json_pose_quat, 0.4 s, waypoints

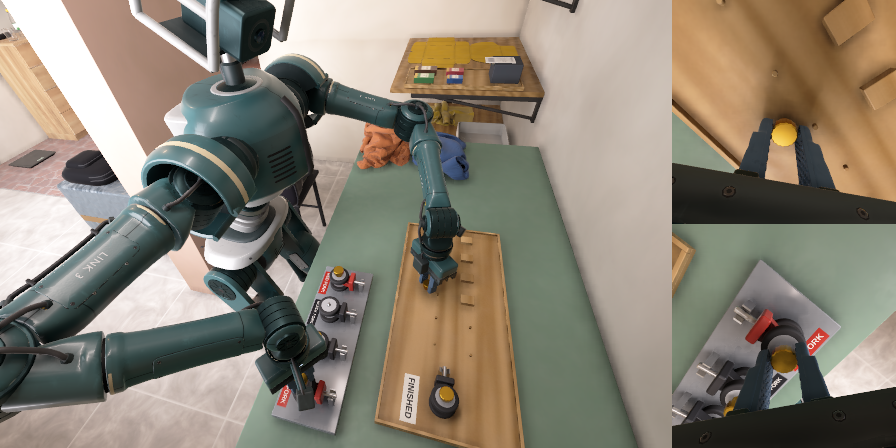R 245 -358 83, 0 0 -100, -60 -80 0, 25. L 452 -36 28, -1 0 -100, 67 -74 0, 24. Base. Camera 423 -552 703, -27 68 -68, 95 30 -7
{"right": {"position": [0.245, -0.358, 0.083], "rotation": [0.000, -0.948, 0.317, 0.001], "gripper": 0.025}, "left": {"position": [0.452, -0.036, 0.028], "rotation": [0.000, 0.934, 0.357, -0.004], "gripper": 0.024}, "base": [0.000, 0.000, 0.000]}

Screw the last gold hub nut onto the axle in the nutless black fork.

{"right": {"position": [0.244, -0.359, 0.082], "rotation": [0.000, -0.709, 0.705, 0.001], "gripper": 0.012}, "left": {"position": [0.435, -0.048, 0.067], "rotation": [0.001, 0.912, 0.409, -0.003], "gripper": 0.012}}
